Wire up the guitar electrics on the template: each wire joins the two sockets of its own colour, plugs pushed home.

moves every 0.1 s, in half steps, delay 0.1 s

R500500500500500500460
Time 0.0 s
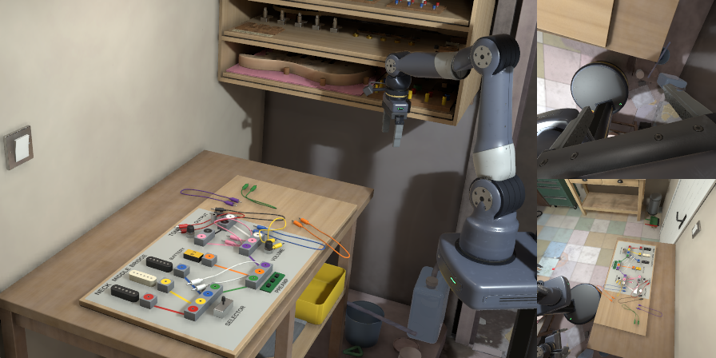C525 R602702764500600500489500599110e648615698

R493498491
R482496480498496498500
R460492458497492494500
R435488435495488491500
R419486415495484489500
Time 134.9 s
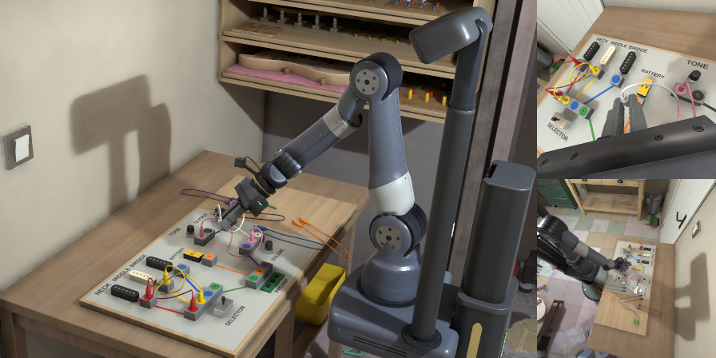C525 R482723660431569481475502597010e565616641

R572480594
R572484594500502498500
R566498583502500496500
R555514570
R535540548
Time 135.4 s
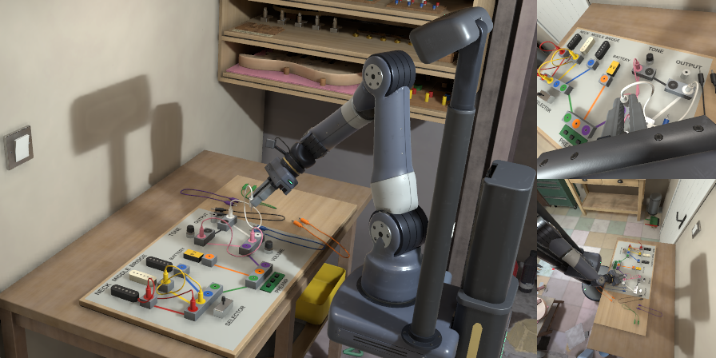C525 R500720684431570482476501597010e573615647

R517560526
R507568511
R504562502
R502548500
R502528500
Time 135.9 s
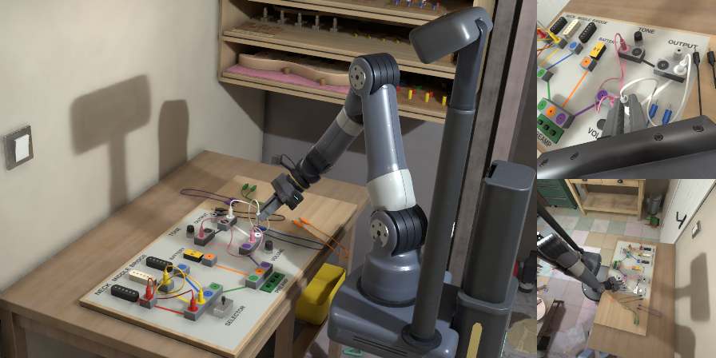C525 R504736689431570482476501597010e567621661

R502512498
R500504498
hold
hold
R502504496
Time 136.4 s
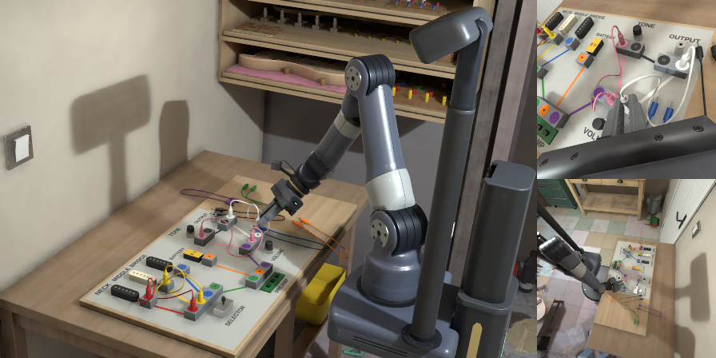C525 R504739689431571482476501597010e565623665

R503508494
R502508496502500500500
R500508500
R500508500
R500508500
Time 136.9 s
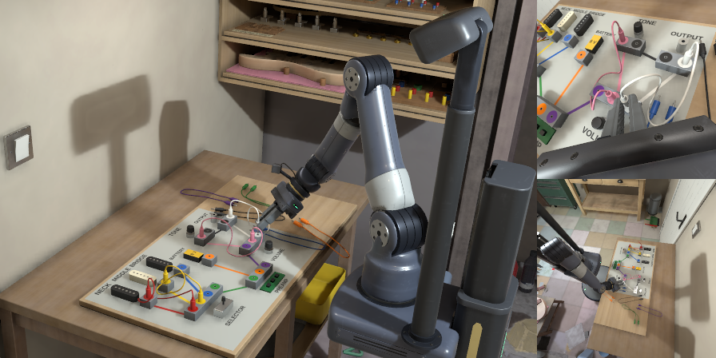C525 R504741688431571483476500597010e564623665

R502508500
R502508500
hold
hold
hold
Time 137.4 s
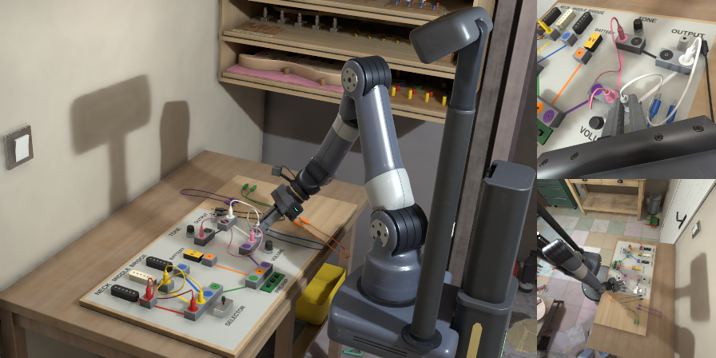C525 R505743688431570483476500597010e564625667

R500508500
R500514500
R502518500
R502522500
R500524500
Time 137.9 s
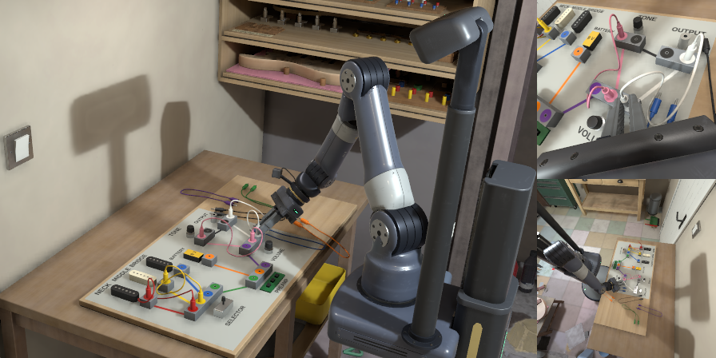C525 R505745688430570483476500597010e563626669

R500522500
hold
hold
R500516498
R500510498
R500506498
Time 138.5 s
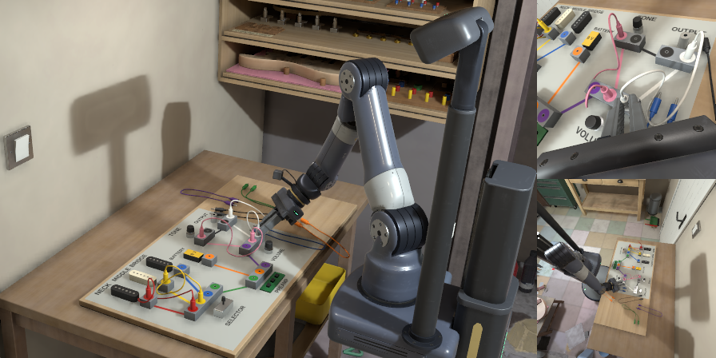C525 R505745688430569483476500597010e562627670

R500504498
hold
hold
R500504500500500498510
R502504500500500498507
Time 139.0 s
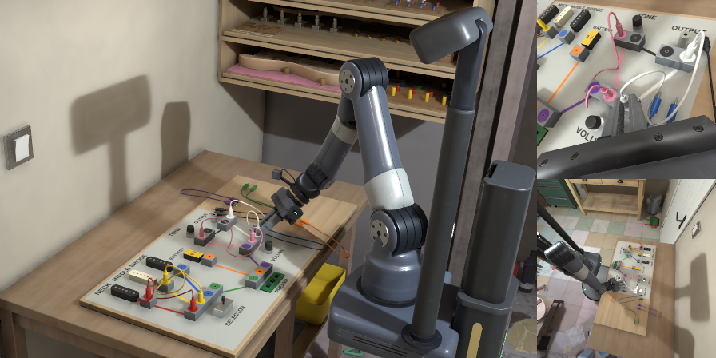C525 R505745688431570483476500597010e562626669

R500502500
hold
R506494501
R514484501
R520460504
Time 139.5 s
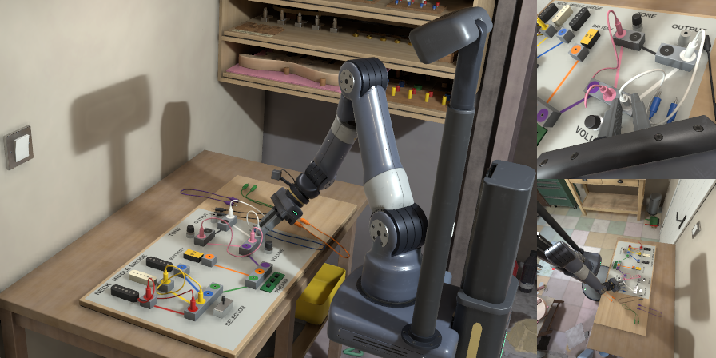C525 R505745689431571483476500597017e563626669

R524430505
R522418504496504498500
R514424503490512497500
R506448505480524496500
R501476506472536495500
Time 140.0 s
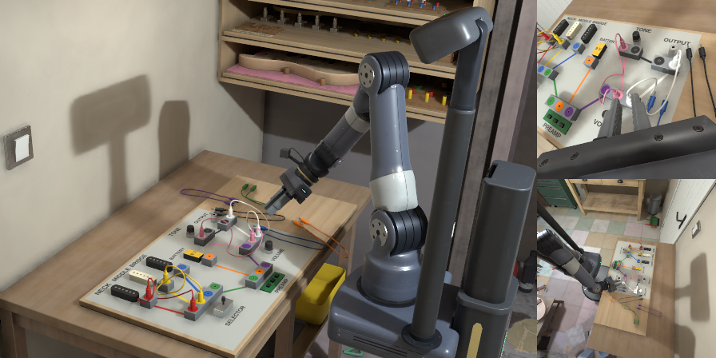C525 R510728690431571484480503598017e573618655

R501496508466544494500
R503500508464548494500
R505500509464550494500
R503500508462550496500
R503500508462550496500
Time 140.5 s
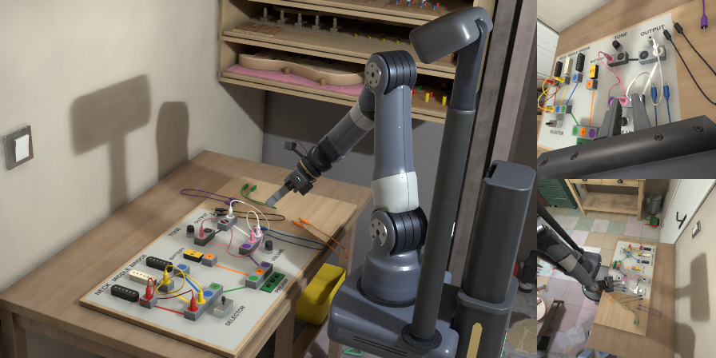C525 R511725692430570491521533592017e575616651

R503500508462548496500
R503500506462548498500
R505500509462550498500
R505500509462550500500
R503500508462548500500
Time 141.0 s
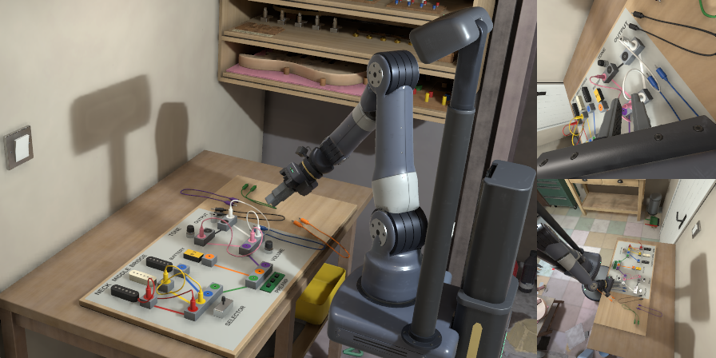C525 R511725694429571499559560555017e576616650

R503498508462548502500
R503498508464548502500
R505500507464548502500
R505500507461550504500
R503500508461548504500
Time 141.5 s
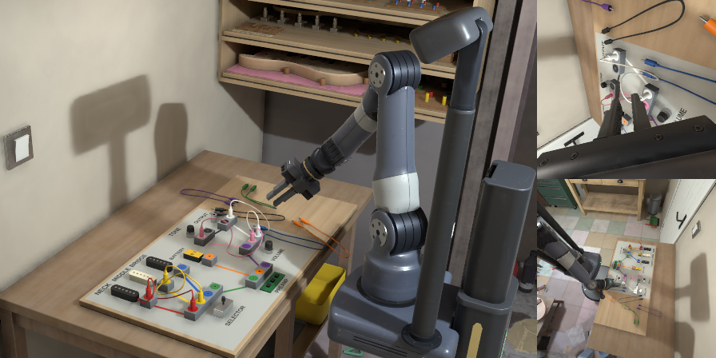C525 R513725697429571507571571499017e576615648

R503500508463548504500
R503500508463548506500
R505500509463548506500
R505500509463548506500
R505498509463548508500
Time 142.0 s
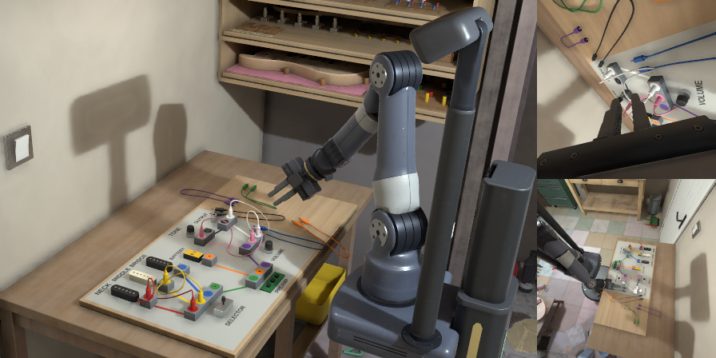C525 R514726699431571514554563444017e577615647

R503498508463548510500
R503500508463548510500
R503500506465548510500
R503498506465548510500
R505498509464548512500
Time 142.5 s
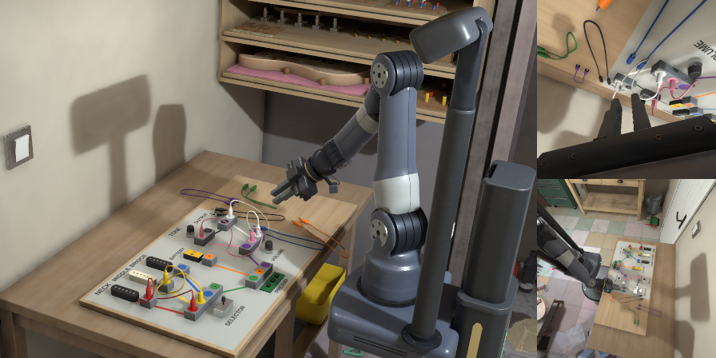C525 R515725701432571521514540409017e577615646

R505500509464548512500
R505506509464546512500
R503518506469542511500
R503534506477532508500
R502552504485520506500
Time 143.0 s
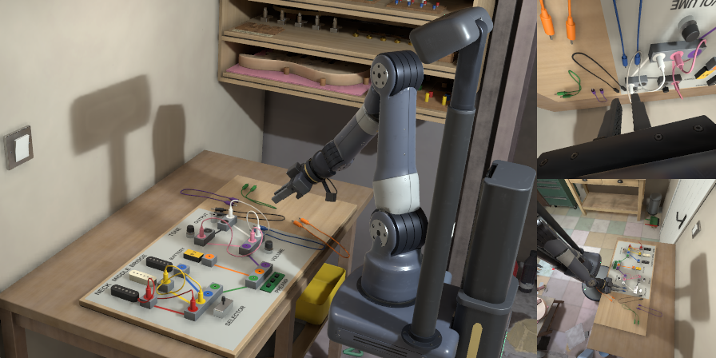C525 R516727703435571527469507405017e577615646

R502564502492510503500
R502566500498504502500
R500554500
R500536500
R500518500
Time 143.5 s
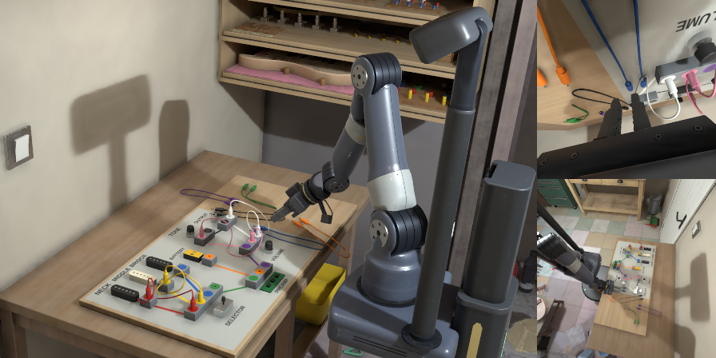C525 R516743703436572528459499409017e568621662

hold
hold
hold
R505506494
R511516491
